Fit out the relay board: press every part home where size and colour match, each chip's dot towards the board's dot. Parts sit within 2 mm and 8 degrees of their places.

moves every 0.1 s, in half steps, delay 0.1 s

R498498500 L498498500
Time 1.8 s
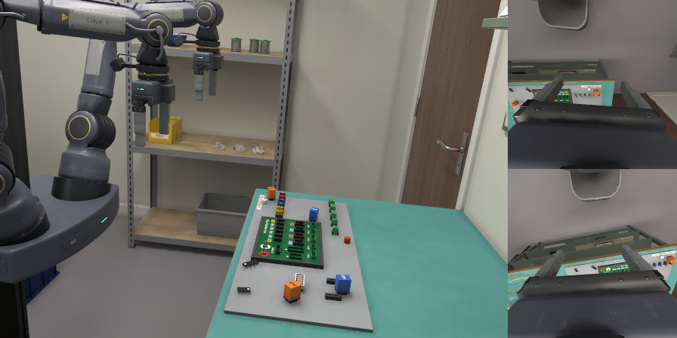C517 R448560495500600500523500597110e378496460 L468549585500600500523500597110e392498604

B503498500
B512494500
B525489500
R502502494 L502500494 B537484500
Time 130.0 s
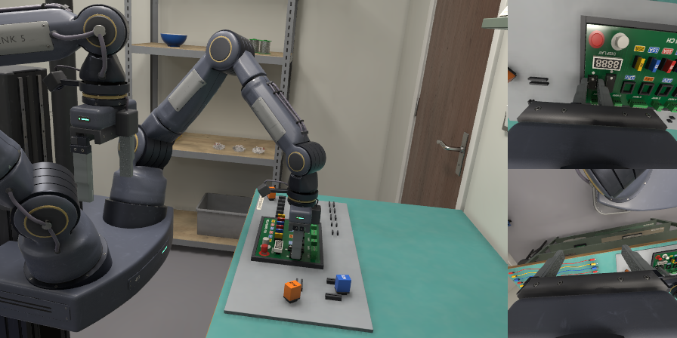C517 R446560417500600500523500597110e370514402 L532622487500600500513500599020e486513526

L498496500
L498480498
L498460492500496500500
L494450472500484500500
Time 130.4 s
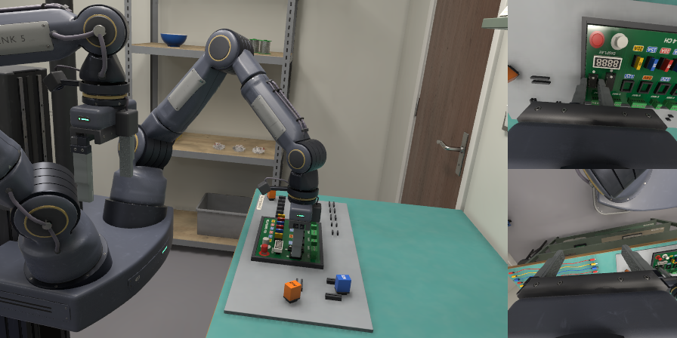C517 R446560417500600500523500597110e370514402 L532619486500600500513500599021e486512526

L490452448500472500500
L485470424500460500500
L485488412500454500500
L483498404500450500500
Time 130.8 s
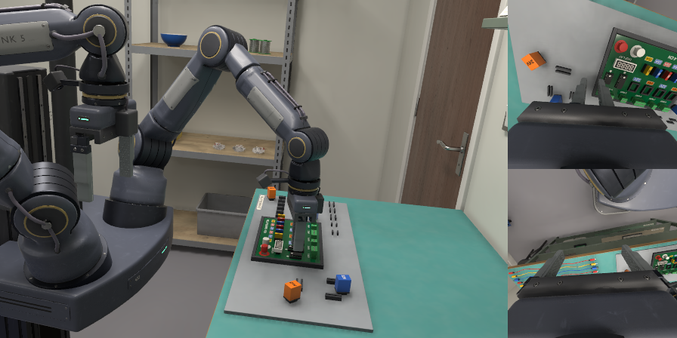C517 R446560417500600500523500597110e370514402 L530611474500600500491500600021e482510521

L483500406498450500500
L483500406498452500500
L485502414500454500500
L487504434500464500500
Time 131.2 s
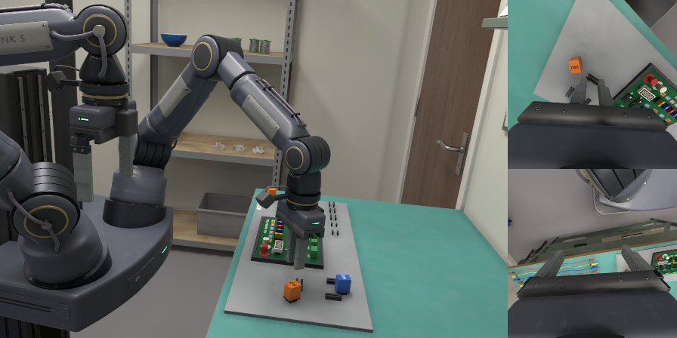C517 R446560417500600500523500597110e370514402 L527612452500600500453499588021e480516502

L492506456498476498500
L496504480498488498500
L498500494
hold
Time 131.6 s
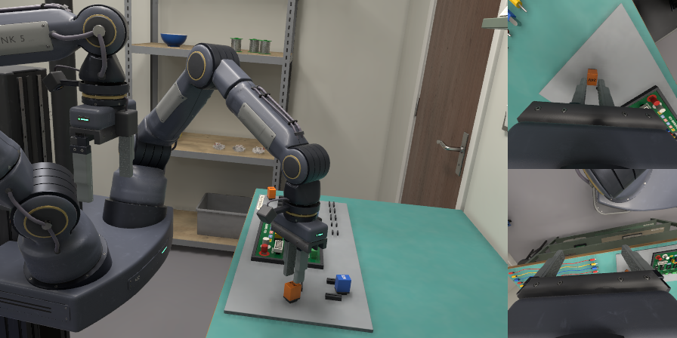C517 R446560417500600500523500597110e370514402 L526613446500600500444500583021e479519498

L498498502500500500500
L498498504500500500511
hold
hold
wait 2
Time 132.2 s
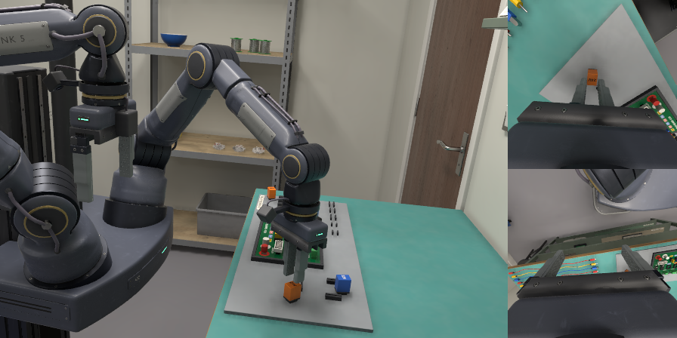C517 R446560417500600500523500597110e370514402 L526613446500600500444500583031e479518498

hold
L500502502
L500516502
L500532504
L500536504
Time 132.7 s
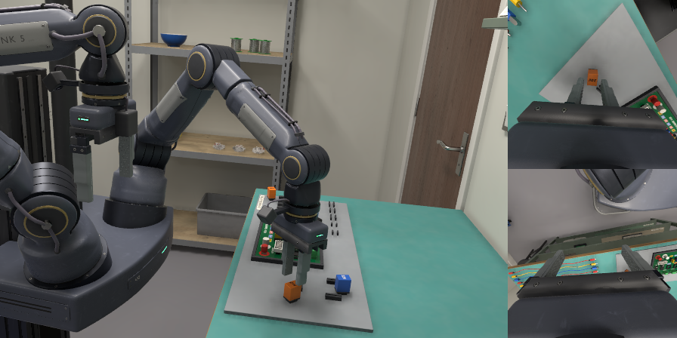C517 R446560417500600500523500597110e370514402 L526614446500600500444500583032e479519497

L500526502500502500500
L498514502
L498504502
hold
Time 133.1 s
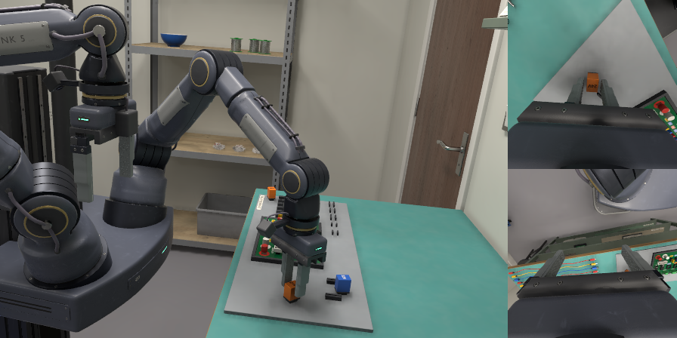C517 R446560417500600500523500597110e370514402 L527620446500600500444500583032e481521496

hold
L498498502500500500468
hold
hold
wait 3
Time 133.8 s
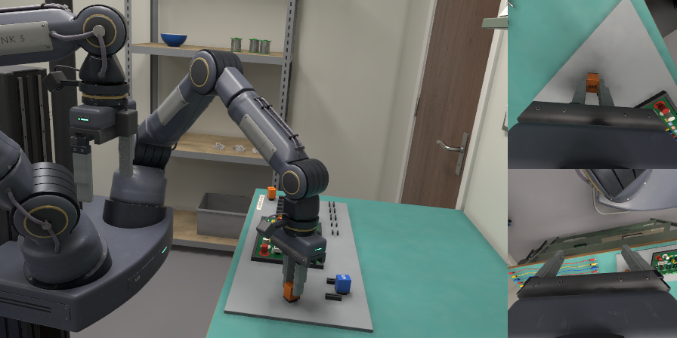C517 R446560417500600500523500597110e370514402 L527620446500600500444500583020e481521496

L500488504
L500470506
L502460522498504500500
L506464550500512500500e504472546
